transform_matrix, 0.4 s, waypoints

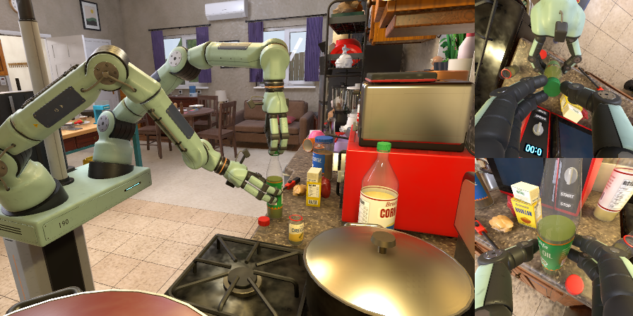R 732 181 95, 78 36 -50, 42 -91 0, 46, tips 0 -34 176, 15 34 178, -15 34 178. L 737 184 247, 0 0 -100, -54 84 0, 19, tips 0 22 175, 15 -20 177, -15 -21 177. Camera 986 -756 497, -36 89 -28, 93 36 -3
right matrix: 0.455 0.421 0.785 0.732 0.210 -0.907 0.365 0.181 0.865 -0.002 -0.501 0.095; gripper: 0.046; thumb: 0.000 -0.034 0.176; index: 0.015 0.034 0.178; middle: -0.015 0.034 0.178
left matrix: -0.841 -0.541 0.000 0.737 -0.541 0.841 0.002 0.184 -0.001 0.002 -1.000 0.247; gripper: 0.019; thumb: 0.000 0.022 0.175; index: 0.015 -0.020 0.177; middle: -0.015 -0.021 0.177

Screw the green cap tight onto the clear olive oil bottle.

right matrix: 0.455 0.421 0.785 0.732 0.209 -0.907 0.366 0.181 0.866 -0.002 -0.501 0.095; gripper: 0.032; thumb: 0.000 -0.010 0.169; index: 0.015 0.014 0.173; middle: -0.015 0.014 0.173
left matrix: -0.994 0.111 -0.001 0.738 0.111 0.994 0.000 0.185 0.001 0.000 -1.000 0.246; gripper: 0.004; thumb: 0.000 0.001 0.166; index: 0.015 -0.004 0.171; middle: -0.015 -0.002 0.170
